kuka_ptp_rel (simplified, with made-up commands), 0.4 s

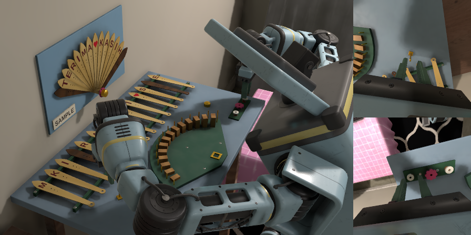R joints 136 82 -85 132 -80 99 -129, 379 -362 848, 0 0 -100, 0 100 0, 31. L joints 140 51 -90 97 100 -99 12, 545 291 886, 0 -1 -100, 57 82 -1, 25. Torso joints 249. Base. Camera 45 1042 1700, 33 -75 -57, -91 -42 3

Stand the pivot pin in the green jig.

R: PTP_REL {A1 -0.37, A2 0.48, A3 -0.21, A4 0.13, A5 -0.46, A6 -0.37, A7 -0.42}
L: PTP_REL {A1 0.02, A2 -0.02, A3 0.00, A4 0.03, A5 0.01, A6 -0.01, A7 0.05}
